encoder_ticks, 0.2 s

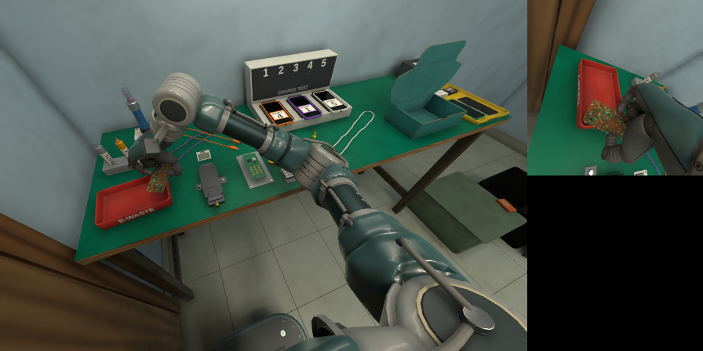R joints 66 18 -53 100 69 -84 3, 514 97 78, -1 0 -100, 41 91 0, 23, tips 16 20 107, 17 72 108, 7 43 68, -10 41 61, -22 40 55. Torso joints 537. Camera 126 -29 454, 60 -23 -76, -35 -94 0
2803,2256,1446,3186,2828,1095,2077,23,16,20,107,17,72,108,7,43,68,-10,41,61,-22,40,55,537

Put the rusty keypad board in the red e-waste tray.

2819,2172,1400,3164,2693,1093,2266,8,17,22,106,17,66,106,6,43,69,-10,41,61,-21,40,55,537
